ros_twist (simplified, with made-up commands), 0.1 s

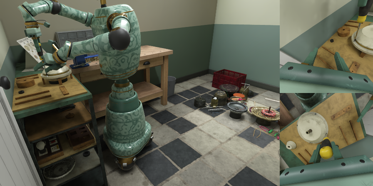R 514 10 1073, -1 0 -100, 23 97 0, 32. L 525 192 993, 71 -53 -47, -71 -58 -41, 56. Base. Camera 487 1223 1237, -42 -80 -42, -87 49 -5

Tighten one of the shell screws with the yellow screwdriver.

right_twist: {linear: {x: -0.004, y: 0.000, z: 0.001}, angular: {x: 0.00, y: -0.01, z: 2.14}}
right_gripper: {position: 0.000}
left_twist: {linear: {x: 0.000, y: 0.000, z: 0.000}, angular: {x: 0.00, y: 0.00, z: 0.00}}
left_gripper: {position: 0.056}
cmd_vel: {linear: {x: 0.000, y: 0.000}, angular: {z: 0.00}}
